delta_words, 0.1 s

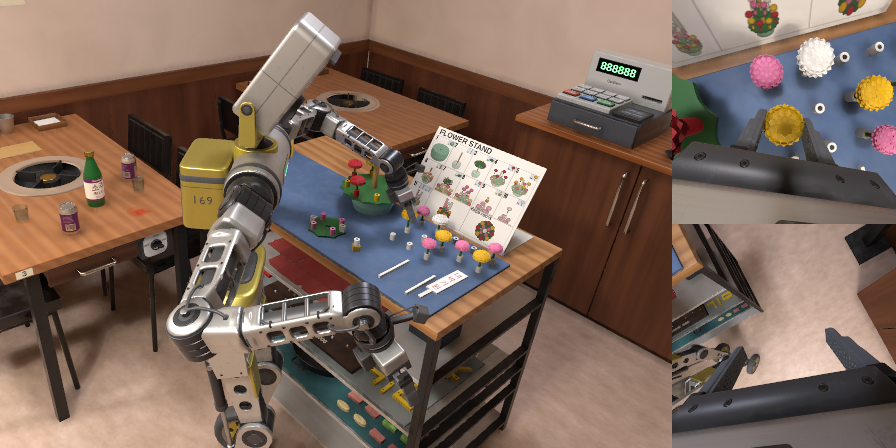R 163 781 795, 38 91 20, 46 0 -89, 110. L 305 924 1661, 41 91 10, 23 0 -97, 48. Base. Camera 1000, 4 51 86, 100 -7 0

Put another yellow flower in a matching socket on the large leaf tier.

L right 1 up 26 away 1 tipaway 0 close 10 B500500500
